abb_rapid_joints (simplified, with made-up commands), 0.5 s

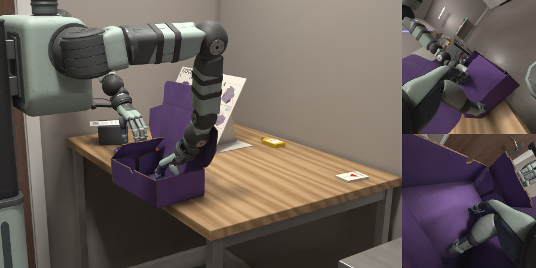R joints 99 9 19 99 -17 -12 -110, 374 -37 773, 5 4 -100, -30 95 2, 81, tips 13 -10 103, 18 86 105, 4 90 105, -11 88 102. L joints 110 58 34 128 8 -9 -118, 331 119 883, 2 -21 -98, -7 98 -21, 66, tips 13 0 104, 17 -79 106, 4 -79 105, -10 -80 102. Torso joints 760. Base. Camera -357 -1296 1307, 54 81 -25, 83 -55 1
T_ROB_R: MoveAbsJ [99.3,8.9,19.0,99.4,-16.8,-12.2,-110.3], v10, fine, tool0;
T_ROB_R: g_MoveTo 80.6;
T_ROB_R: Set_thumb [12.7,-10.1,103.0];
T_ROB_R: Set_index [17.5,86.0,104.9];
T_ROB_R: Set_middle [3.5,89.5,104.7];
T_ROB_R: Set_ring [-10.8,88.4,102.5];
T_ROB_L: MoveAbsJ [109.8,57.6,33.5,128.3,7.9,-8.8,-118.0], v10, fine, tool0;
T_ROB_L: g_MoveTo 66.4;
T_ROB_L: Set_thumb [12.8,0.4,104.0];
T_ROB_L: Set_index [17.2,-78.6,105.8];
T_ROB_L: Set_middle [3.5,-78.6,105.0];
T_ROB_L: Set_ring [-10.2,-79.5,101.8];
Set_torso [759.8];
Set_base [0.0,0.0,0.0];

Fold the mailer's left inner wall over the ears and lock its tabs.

T_ROB_R: MoveAbsJ [98.2,8.5,18.9,98.4,-16.3,-12.0,-110.1], v10, fine, tool0;
T_ROB_R: g_MoveTo 69.1;
T_ROB_R: Set_thumb [12.8,-2.0,104.7];
T_ROB_R: Set_index [17.6,80.9,105.4];
T_ROB_R: Set_middle [3.5,81.6,105.3];
T_ROB_R: Set_ring [-10.8,81.4,102.4];
T_ROB_L: MoveAbsJ [102.5,45.7,37.1,125.3,6.6,0.3,-113.1], v100, fine, tool0;
T_ROB_L: g_MoveTo 66.9;
T_ROB_L: Set_thumb [12.9,1.1,104.7];
T_ROB_L: Set_index [17.1,-78.7,105.9];
T_ROB_L: Set_ring [-10.2,-79.3,101.8];
Set_torso [758.5];
Set_base [0.0,0.1,0.0];
